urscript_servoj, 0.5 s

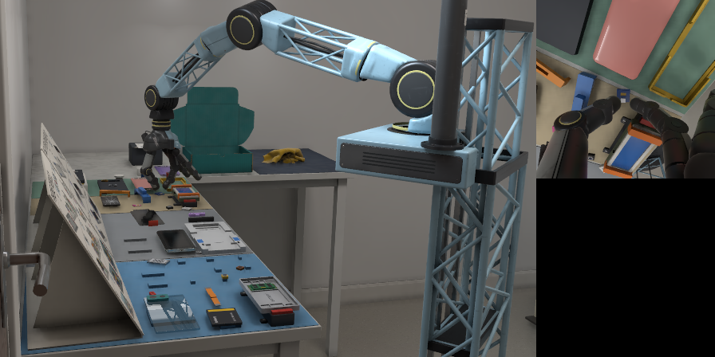R joints -4 69 -17 58 20 54 93, 935 -66 840, 1 0 -100, -31 -95 0, 13, tips 0 -19 176, 30 123 158, 0 17 178, -30 124 157. Torso joints 571. Base. Camera -504 1652 1336, 50 -84 -21, -85 -52 3
servoj([-0.0665, 1.2083, -0.3034, 1.0202, 0.3490, 0.9509, 1.6311])
rq_move(233)
set_thumb([0.000, -0.019, 0.176])
set_index([0.030, 0.123, 0.158])
set_middle([0.000, 0.017, 0.178])
set_ring([-0.030, 0.124, 0.157])
set_torso([0.571])
set_base([0.000, 0.000, 0.0000])

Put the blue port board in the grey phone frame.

servoj([-0.0655, 1.2255, -0.3003, 1.0166, 0.3523, 0.9362, 1.6314])
rq_move(234)
set_index([0.030, 0.125, 0.157])
set_middle([0.000, 0.017, 0.179])
set_ring([-0.030, 0.125, 0.157])
set_base([0.000, 0.000, 0.0001])
